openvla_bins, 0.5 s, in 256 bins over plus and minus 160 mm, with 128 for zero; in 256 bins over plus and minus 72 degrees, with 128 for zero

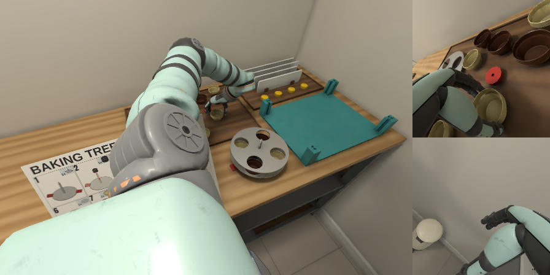R 580 459 -119, 3 65 76, 92 -31 23, 81, tips 13 -10 103, 18 89 104, 3 90 105. L 48 -109 852, 2 65 76, 97 17 -18, 53, tips 13 -6 105, 18 -71 106, 4 -72 105. Base. Head 67 48. Camera 611, -3 -66 -75

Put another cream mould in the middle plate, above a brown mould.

128 128 128 128 128 128 255 128 128 128 128 128 128 128 128 128 140 112 89 128 130 130 119 128 128 128 128 129 128 128 129 128 128 128 128 128 128
